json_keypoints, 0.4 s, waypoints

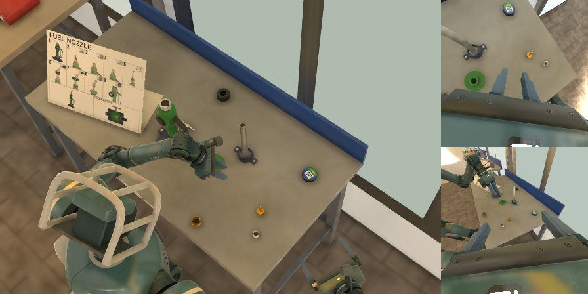R 451 -337 327, 32 89 -33, 94 -27 19, 110. L 473 103 181, 40 -35 -85, -64 -76 1, 30. Base. Camera -38 -640 1826, 29 43 -86, 74 -67 -8
{"right": {"points": [412.5, -443.3, 367.5, 389.9, -319.3, 315.1, 512.5, -354.8, 339.5]}, "left": {"points": [424.8, 145.5, 282.2, 456.6, 84.2, 181.0, 488.7, 122.3, 180.2]}, "base": [0.0, 0.0, 0.000]}

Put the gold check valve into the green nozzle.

{"right": {"points": [412.5, -443.4, 367.3, 389.9, -319.4, 315.1, 512.5, -354.9, 339.5]}, "left": {"points": [460.2, 20.7, 177.2, 494.1, -38.4, 75.4, 525.3, 0.5, 75.4]}}
